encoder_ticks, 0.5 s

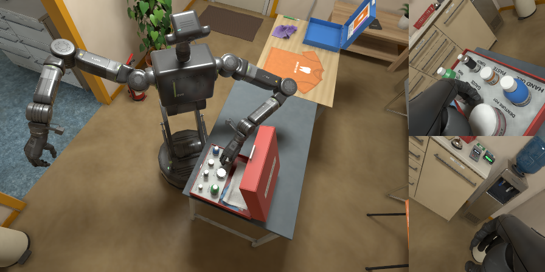R joints 54 124 -58 105 -92 52 -143, 273 -655 1062, 1 0 -100, 74 -67 0, 24, tips 15 27 124, 21 67 125, 4 66 125, -12 67 122, -28 69 109. L joints 61 62 -86 125 54 -43 11, 362 146 827, 6 2 -100, -52 85 -1, 72, tips 15 0 124, 24 -87 126, 7 -87 126, -10 -42 59, -22 -41 53. Torso joints 291. Base. Camera 844 -167 1949, -49 17 -85, 28 96 3
2660,3457,1391,3242,1006,2637,418,24,15,27,124,21,67,125,4,66,125,-12,67,122,-28,69,109,2747,2748,1071,3475,2666,1557,2174,72,15,0,124,24,-87,126,7,-87,126,-10,-42,59,-22,-41,53,291,0,0,2048

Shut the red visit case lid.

2660,3457,1391,3242,1006,2637,418,24,15,27,124,21,67,125,4,67,125,-13,67,122,-27,69,110,2741,2687,1182,3498,2504,1508,2453,77,15,-1,124,24,-92,126,7,-93,125,-10,-40,65,-21,-40,58,291,0,0,2048
